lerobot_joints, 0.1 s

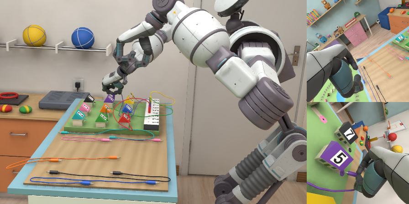R joints 129 51 -121 112 40 -83 69, 735 -355 83, -8 -54 -84, 99 -14 0, 0, tips 23 46 134, 28 65 136, 9 55 81. L joints 27 82 38 129 84 -92 34, 519 450 406, 0 0 -100, -100 1 0, 8, tips 24 -39 133, 26 -79 135, 9 -54 93. Torso joints 407. Base. Camera 319 1790 688, 9 -96 -28, -99 -10 5
{"right_j1.pos": 129.1, "right_j2.pos": 51.4, "right_j3.pos": -121.0, "right_j4.pos": 111.7, "right_j5.pos": 40.3, "right_j6.pos": -83.2, "right_j7.pos": 69.4, "right_grip.pos": 0, "right_thumb_x.pos": 23.3, "right_thumb_y.pos": 45.5, "right_thumb_z.pos": 133.5, "right_index_x.pos": 28.0, "right_index_y.pos": 65.2, "right_index_z.pos": 135.7, "right_middle_x.pos": 9.0, "right_middle_y.pos": 55.1, "right_middle_z.pos": 80.6, "left_j1.pos": 27.5, "left_j2.pos": 81.9, "left_j3.pos": 37.7, "left_j4.pos": 129.0, "left_j5.pos": 84.3, "left_j6.pos": -92.4, "left_j7.pos": 33.7, "left_grip.pos": 6, "left_thumb_x.pos": 24.4, "left_thumb_y.pos": -38.5, "left_thumb_z.pos": 132.9, "left_index_x.pos": 26.1, "left_index_y.pos": -78.5, "left_index_z.pos": 135.4, "left_middle_x.pos": 8.5, "left_middle_y.pos": -54.5, "left_middle_z.pos": 92.7, "t1.pos": 407.1, "forward.pos": 0.0, "left.pos": 0.0, "turn_left.pos": 0.0}

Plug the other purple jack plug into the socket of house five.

{"right_j1.pos": 128.2, "right_j2.pos": 51.7, "right_j3.pos": -121.2, "right_j4.pos": 111.2, "right_j5.pos": 39.2, "right_j6.pos": -82.4, "right_j7.pos": 69.6, "right_grip.pos": 0, "right_thumb_x.pos": 24.4, "right_thumb_y.pos": 49.7, "right_thumb_z.pos": 131.7, "right_index_x.pos": 27.8, "right_index_y.pos": 62.2, "right_index_z.pos": 134.1, "right_middle_x.pos": 9.0, "right_middle_y.pos": 55.1, "right_middle_z.pos": 80.7, "left_j1.pos": 27.5, "left_j2.pos": 81.9, "left_j3.pos": 37.8, "left_j4.pos": 129.1, "left_j5.pos": 84.3, "left_j6.pos": -92.4, "left_j7.pos": 33.7, "left_grip.pos": 6, "left_thumb_x.pos": 24.0, "left_thumb_y.pos": -38.1, "left_thumb_z.pos": 133.2, "left_index_x.pos": 25.8, "left_index_y.pos": -78.6, "left_index_z.pos": 135.5, "left_middle_x.pos": 8.5, "left_middle_y.pos": -54.9, "left_middle_z.pos": 91.9, "t1.pos": 407.0, "forward.pos": 0.0, "left.pos": 0.0, "turn_left.pos": 0.0}
